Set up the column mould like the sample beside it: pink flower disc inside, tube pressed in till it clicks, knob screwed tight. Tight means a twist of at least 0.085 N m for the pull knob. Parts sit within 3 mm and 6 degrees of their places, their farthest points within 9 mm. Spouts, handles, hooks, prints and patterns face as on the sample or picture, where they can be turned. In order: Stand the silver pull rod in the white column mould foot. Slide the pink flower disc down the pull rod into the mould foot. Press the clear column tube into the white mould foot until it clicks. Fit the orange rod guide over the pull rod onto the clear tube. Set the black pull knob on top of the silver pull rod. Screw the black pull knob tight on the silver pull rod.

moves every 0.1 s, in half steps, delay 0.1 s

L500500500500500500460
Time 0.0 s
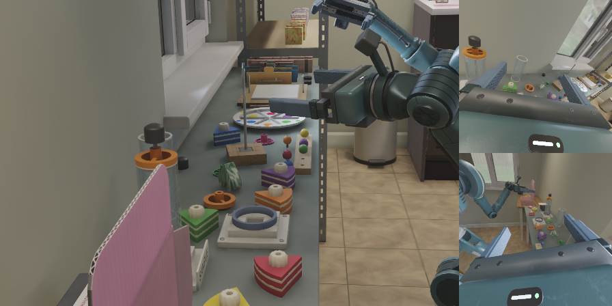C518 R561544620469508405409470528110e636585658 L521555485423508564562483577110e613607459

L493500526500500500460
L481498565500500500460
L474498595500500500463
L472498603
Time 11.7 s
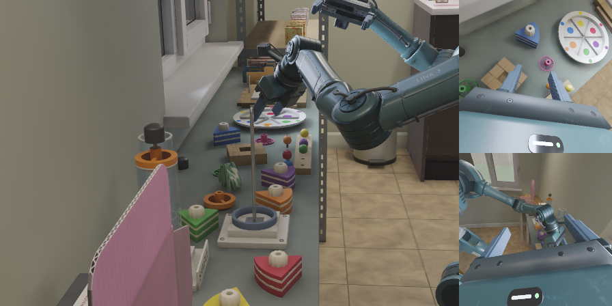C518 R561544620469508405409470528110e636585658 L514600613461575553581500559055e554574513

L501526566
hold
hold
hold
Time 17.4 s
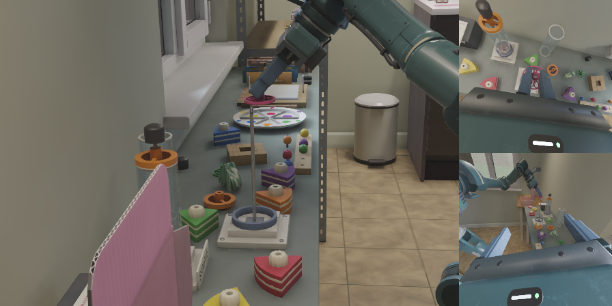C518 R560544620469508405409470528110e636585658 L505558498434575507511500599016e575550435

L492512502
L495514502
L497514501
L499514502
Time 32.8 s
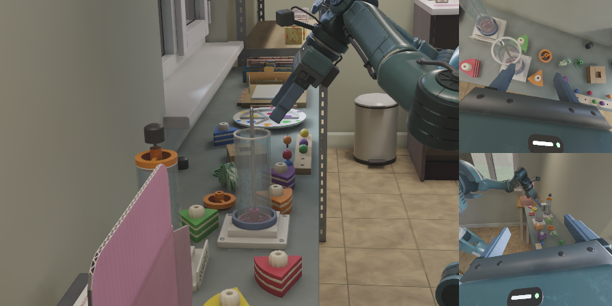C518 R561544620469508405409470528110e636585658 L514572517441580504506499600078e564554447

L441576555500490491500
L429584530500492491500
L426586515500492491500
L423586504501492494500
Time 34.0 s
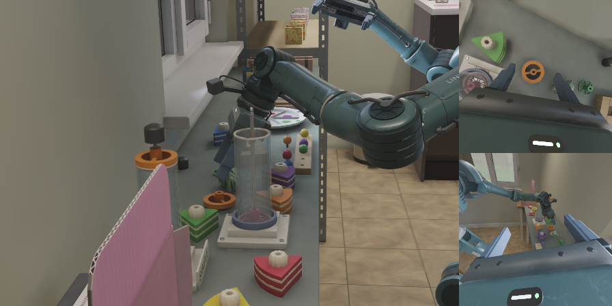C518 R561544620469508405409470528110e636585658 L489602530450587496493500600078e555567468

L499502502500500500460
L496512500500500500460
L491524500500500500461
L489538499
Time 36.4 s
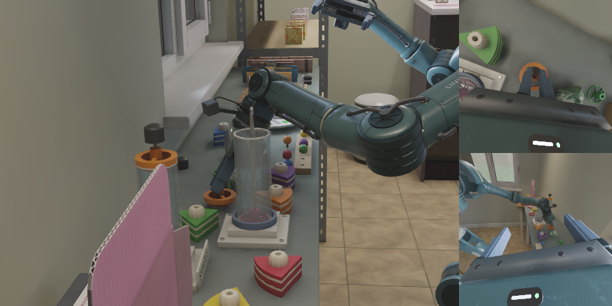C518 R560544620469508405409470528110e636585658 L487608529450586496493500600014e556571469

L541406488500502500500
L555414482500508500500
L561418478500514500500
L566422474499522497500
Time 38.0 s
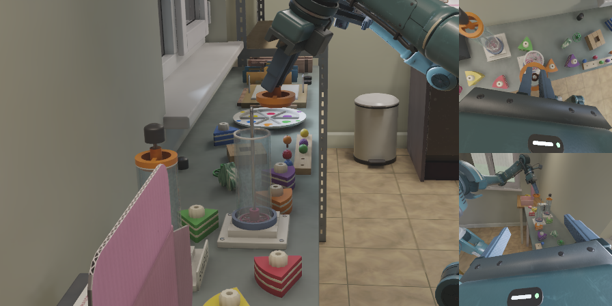C518 R561544620469508405409470528110e636586658 L513555494457587526553500585014e581541430

hold
hold
L472504519
L448506533
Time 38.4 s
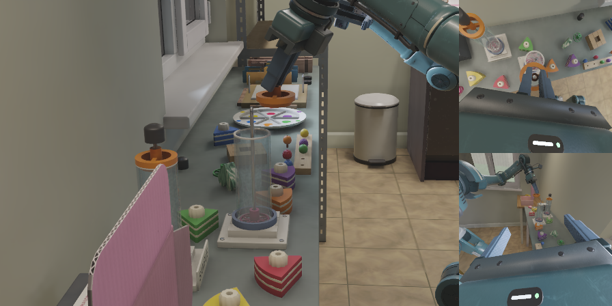C518 R561544620469508405409470528110e636586658 L512555494457586526553501585014e581541430

L448510533
L466510521
L485510508
L494514503
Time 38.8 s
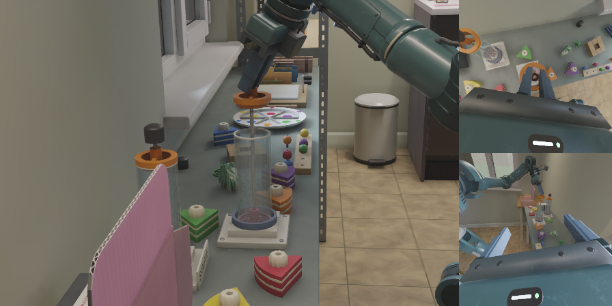C518 R561544620469508405409470528110e636586658 L503557500457587526553500585014e571547437

L497516501
L500514500
L503512499
L502512501
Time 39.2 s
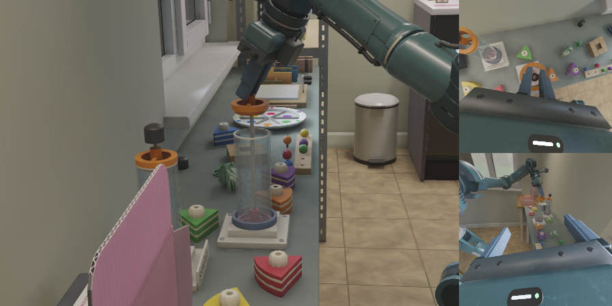C518 R561544620469508405409470528110e636586658 L503560500457587526553501585014e572547437

L500508500
hold
hold
hold
L500520500
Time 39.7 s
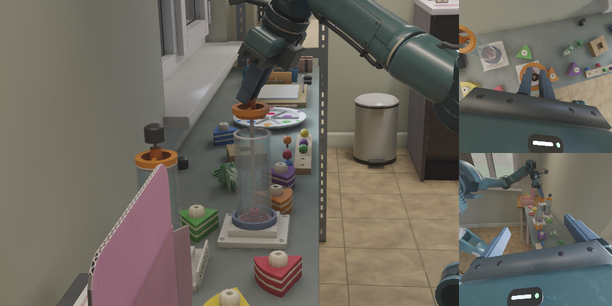C518 R561544620469508405409470528110e636586658 L503561500457587526553501585014e572547437

L500538500501500498500
L501540498
L501528498
L500522500
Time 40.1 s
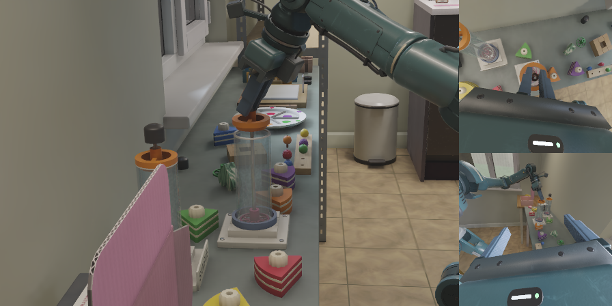C518 R561544620469508405409470528110e636586658 L503567500458587526553500585014e574548435

L500518500
L500510500
L500504500
hold
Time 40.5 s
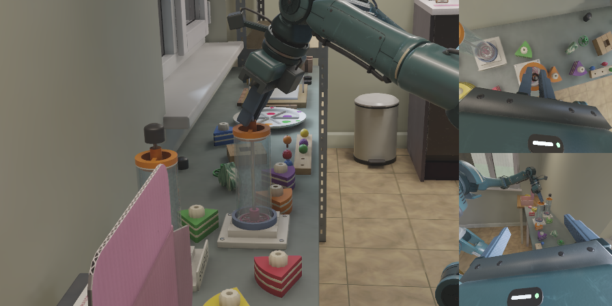C518 R561544620469508405409470528110e636586658 L503570499458587526553500585014e575548434

hold
L500502500500500500517
hold
hold
hold
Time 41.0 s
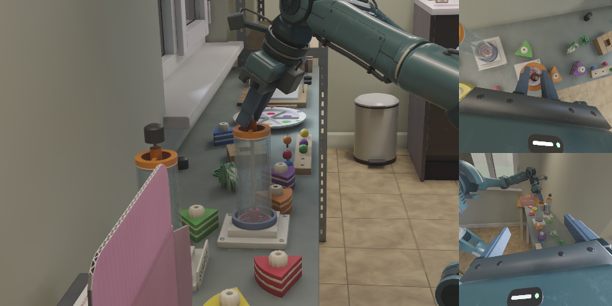C518 R561544620469508405409470528110e636586658 L503571499458587526553500585027e575548434

L500500500
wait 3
L514462496502500501523
L522428501
L504426534502500505500e465498527
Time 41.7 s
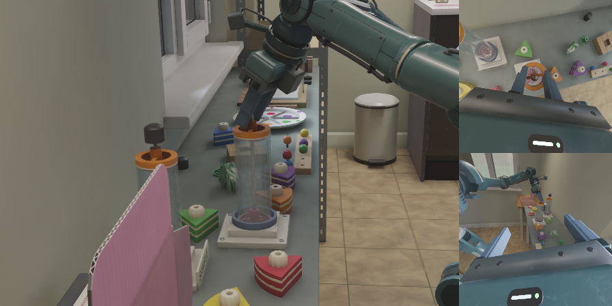C518 R560544620469508405409470528110e636586658 L504568499458587526553500585034e576547434

L475454577503500506500
L456480603505502507500
L455494610506502510500
L459510607506500510500
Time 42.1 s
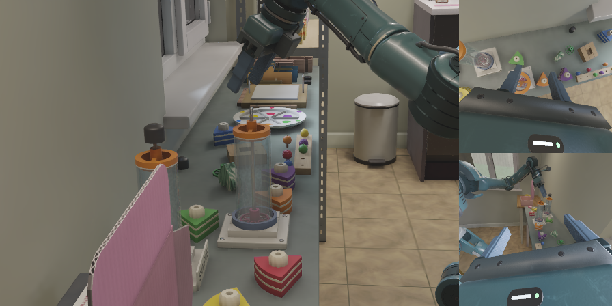C518 R560544620469508405409470528110e636586658 L501557512454584529553500585054e565549444

L460524605506500510500
L461538602506500510500
L463548598506500510500
L466560593507500508500
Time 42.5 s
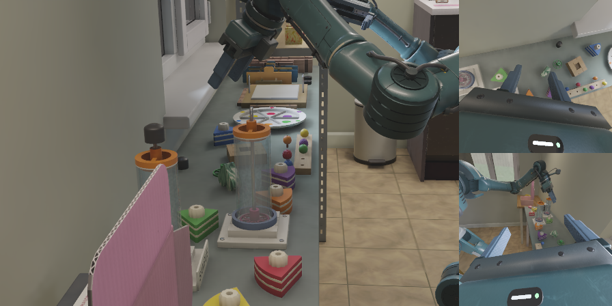C518 R560544620469508405409470528110e636586658 L492561534449580532553500585054e554554460

L468566590507500508500
L468574585508500511500
L468576581508502511500
L470582577507502508500
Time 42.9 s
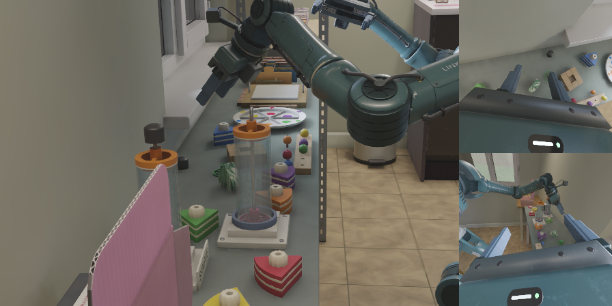C518 R561544620469508405409470528110e636586658 L485574553444575536553500585054e550561473

L470584573505500507500
L471588571
L472590569
L470590568
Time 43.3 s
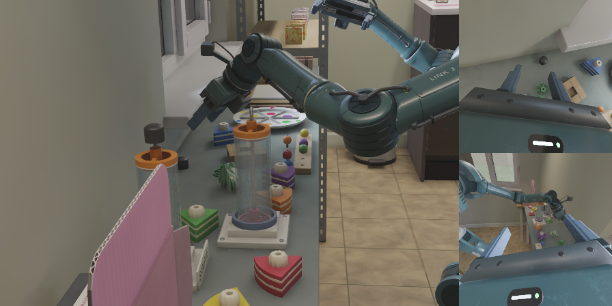C518 R561544620469508405409470528110e636586658 L479589567441571538554500584054e550569485

L471586562
L482556538
hold
hold
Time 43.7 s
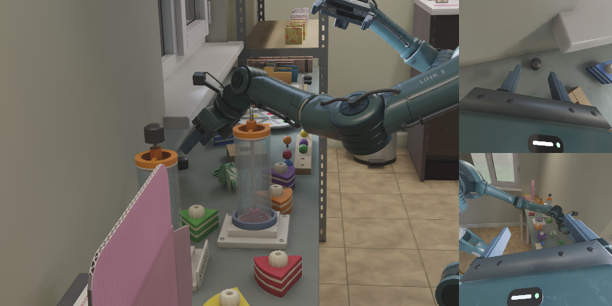C518 R560544620469508405409470528110e636586658 L474607581441571538554500584054e551573500

hold
hold
hold
L473512517500500500489
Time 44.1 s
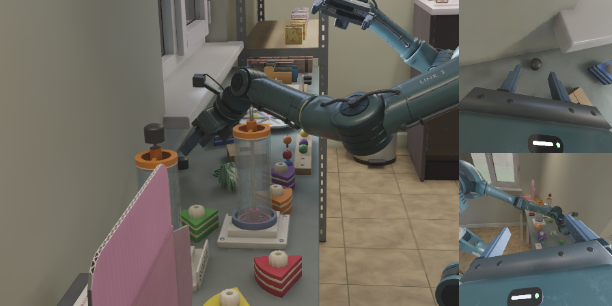C518 R561544620469508405409470528110e636586658 L473608581440571538554500584054e551573500

L450526534
L454536535
L474540518
L488536505502498501500
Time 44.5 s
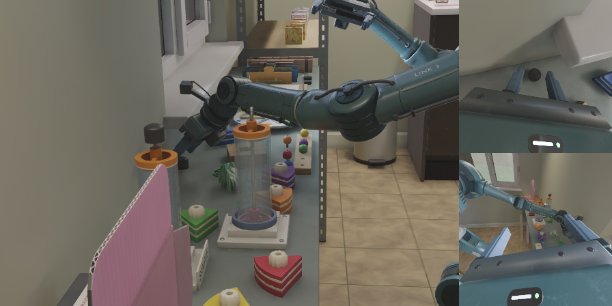C518 R560544620469508405409470528110e636586658 L466613586441571538555500584043e551570510

L496530503
L499518502
hold
hold
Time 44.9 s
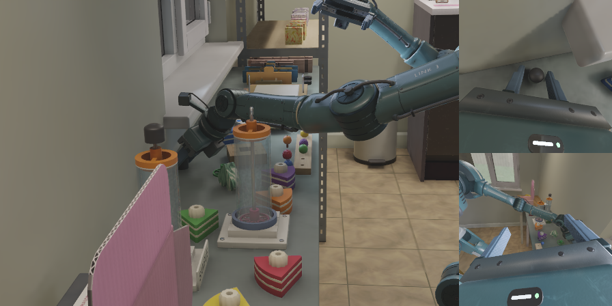C518 R561544620469508405409470528110e636586658 L465618586440571538554500584043e553571514

hold
L500498500500500500480
hold
hold
hold
